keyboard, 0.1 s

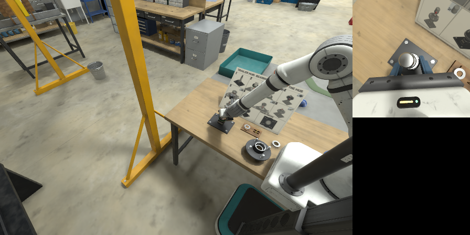R 297 718 634, -3 86 51, 100 1 5, 44. Base. Camera 793, -1 75 66, 100 1 0

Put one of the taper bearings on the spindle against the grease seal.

> z12
